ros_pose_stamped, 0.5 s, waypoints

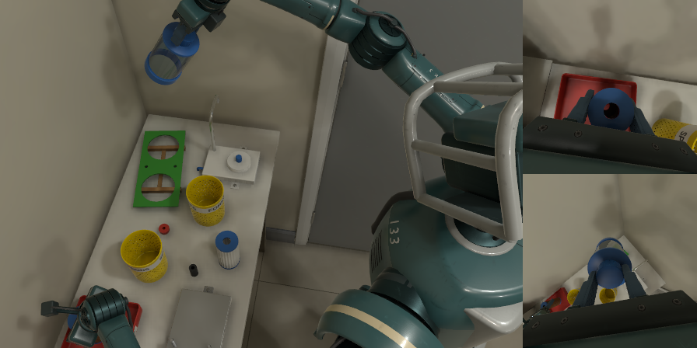R 693 -74 483, 51 12 -85, 7 -99 -10, 43. L 566 451 109, 48 20 -86, 41 -91 2, 56. Base. Camera 89 439 1106, 34 -44 -83, -78 -62 1
right_pose: {position: {x: 0.6935, y: -0.0736, z: 0.4834}, orientation: {x: -0.961, y: -0.020, z: -0.269, w: 0.058}}
right_gripper: {position: 0.0426}
left_pose: {position: {x: 0.5658, y: 0.4514, z: 0.1087}, orientation: {x: -0.941, y: -0.206, z: -0.263, w: 0.048}}
left_gripper: {position: 0.0556}
base: {forward: 0.0000, left: 0.0000, turn_left: 0.000}

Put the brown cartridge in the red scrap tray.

right_pose: {position: {x: 0.6931, y: -0.0738, z: 0.4843}, orientation: {x: -0.961, y: -0.020, z: -0.270, w: 0.059}}
right_gripper: {position: 0.0329}
left_pose: {position: {x: 0.5656, y: 0.4518, z: 0.0747}, orientation: {x: -0.941, y: -0.206, z: -0.265, w: 0.048}}
left_gripper: {position: 0.0758}
